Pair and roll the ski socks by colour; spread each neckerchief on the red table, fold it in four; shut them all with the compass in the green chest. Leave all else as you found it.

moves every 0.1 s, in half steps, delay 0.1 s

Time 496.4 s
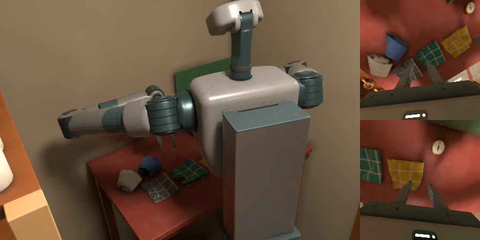C530 R545727575507599490583500556056e624645591 L472708549512599498598488517045e389648512

L497558440480470506500e503528484
L498556442482470508500
L497552446482472508500
L498548451484474507500
L499544457486476507503
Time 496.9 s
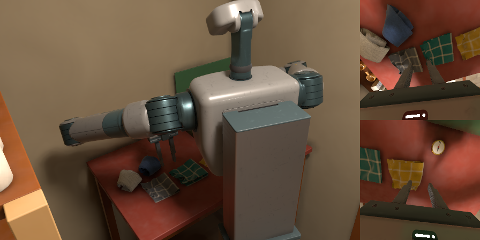C530 R545727575507599490583500556056e624645591 L472722536509598485591498541048e389654508

L498538461489480506500
L499532467490484506500
L499520477493490505500
hold
hold
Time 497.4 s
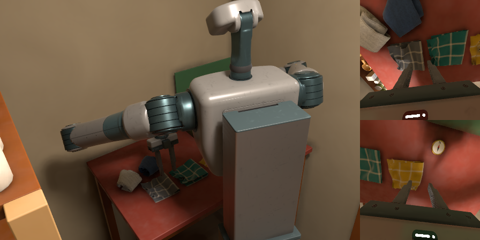C530 R545727575507599490583500556056e624645591 L471728529508597479586504551051e390659506

hold
L502498498
hold
hold
L504498501
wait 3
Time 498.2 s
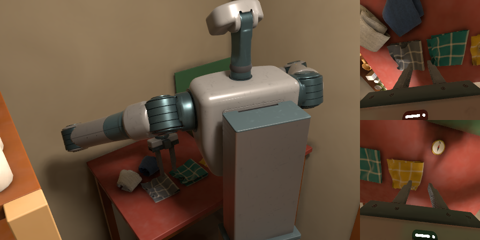C530 R545727575507599490583500556056e624645591 L471729529508597478585505552051e391659506

hold
L501514496
L501530496500500500497
L499548496
L498554498
L498552498
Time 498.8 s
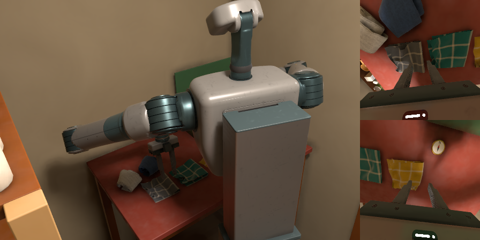C530 R545727575507599490583500556056e624645591 L471734529508597478585505552048e391661505

L500546498
L500536498
L500526498
L500518498
L500512498
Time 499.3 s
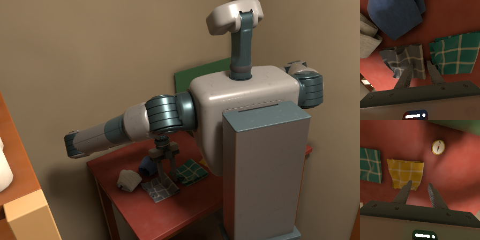C530 R545727575507599490583500556056e624645591 L471743529508597478585505552048e392665503

L502506498
L502502498
hold
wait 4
L498498498500500500497
L495498495500500500494
